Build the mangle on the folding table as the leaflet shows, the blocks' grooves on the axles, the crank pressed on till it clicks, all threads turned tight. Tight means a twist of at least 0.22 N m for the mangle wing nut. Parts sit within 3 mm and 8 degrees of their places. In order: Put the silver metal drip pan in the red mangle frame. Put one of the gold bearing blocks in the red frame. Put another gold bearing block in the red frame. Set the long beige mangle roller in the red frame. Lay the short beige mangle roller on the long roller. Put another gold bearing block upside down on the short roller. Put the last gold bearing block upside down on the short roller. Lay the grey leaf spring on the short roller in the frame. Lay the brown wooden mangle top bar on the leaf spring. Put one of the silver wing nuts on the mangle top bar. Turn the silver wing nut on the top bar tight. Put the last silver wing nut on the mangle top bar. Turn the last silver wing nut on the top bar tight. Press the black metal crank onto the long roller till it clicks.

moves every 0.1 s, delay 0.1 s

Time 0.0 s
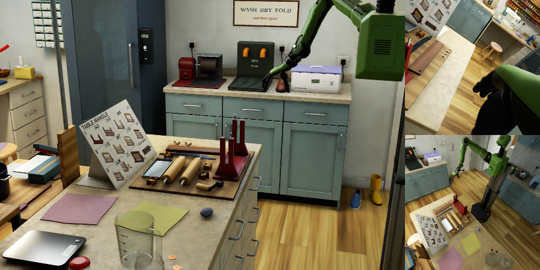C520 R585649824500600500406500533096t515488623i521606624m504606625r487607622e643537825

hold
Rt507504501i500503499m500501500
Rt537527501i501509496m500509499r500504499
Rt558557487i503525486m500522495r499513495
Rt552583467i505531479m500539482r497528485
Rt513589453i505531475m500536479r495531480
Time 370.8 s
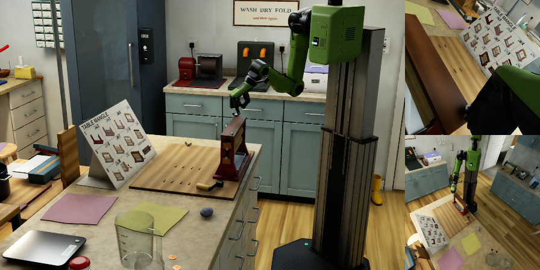C520 R538667788500600500404500471000t521544580i517546624m506543574r490540566e609649842

R501499498500502500500i502491497
R501496503500504501500
R502490502501503501500i501492497
R501484500501502501500i500496498
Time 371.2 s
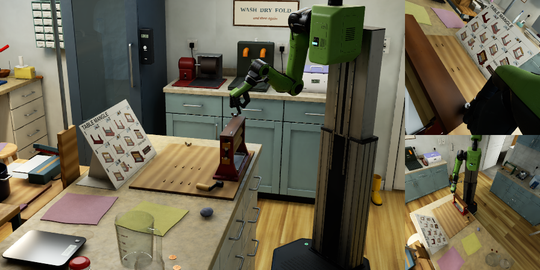C520 R538665789500600500403500474000t521543580i519542623m506543574r490540566e608648844

R500483501i499498499
R499487503500502500500i499505502
R499492502i499504502
Ri499504502
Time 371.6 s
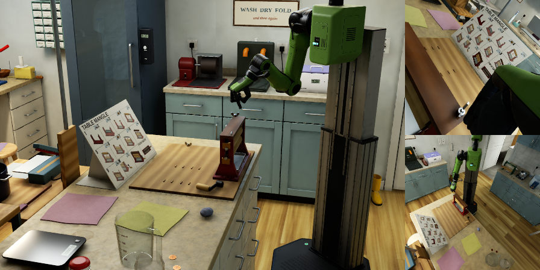C520 R538660790499600500403499476000t521544580i518545624m506543574r490540566e605648843

Ri499503501
hold
hold
hold
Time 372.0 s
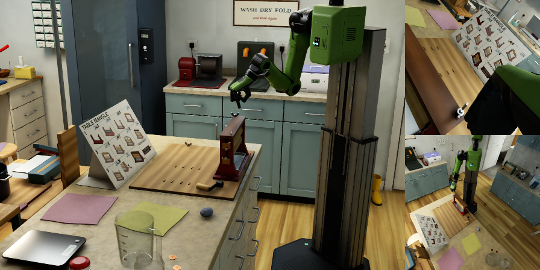C520 R538659790499600501403499476000t521544580i517547624m506543574r490540566e604648843

Rt500500502i500503501
R500500498t499498518i498517504
Rt497481539i498538504
Rt495458541i498550499
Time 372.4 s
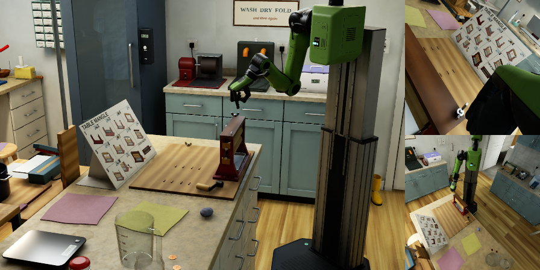C520 R538659789499600500403499476000t520542598i516564628m506543574r490540566e604648843

Rt495448526i499542496
Ri500524495
Rt499480498
Rt500493498
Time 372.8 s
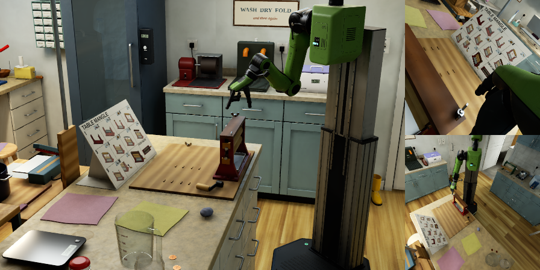C520 R538659789499600500403499476067t515491624i515604624m506543574r490540566e604648843

hold
hold
R496504503501503498500t500509501i500495501
R492509506501508496500t500516501i500488501
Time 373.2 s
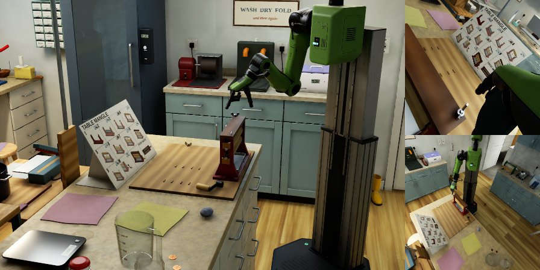C520 R538660790500600501403501478068t515490623i515604624m506543574r490540566e604648843

R488513509500512495500t500515501i500488501
R485516510500515494500t500512500i500491500
R485517511500517494500t500513500i500491499
R485517512500518494500t500514500i500489500
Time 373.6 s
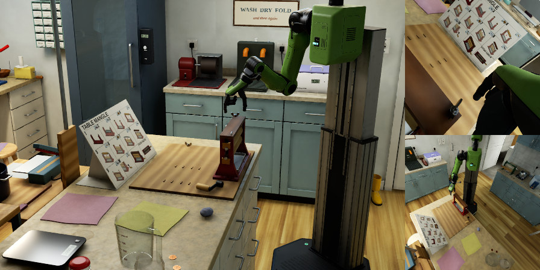C520 R532667794509600500400509498043t515508624i515589626m506543574r490540566e599648843

R486516513500518495500t500513500i500489500
R486516514500518495500t500510500i500488500
R486515515501518496500t500508500i500488500
R486514515501518497500t500508500i500488500
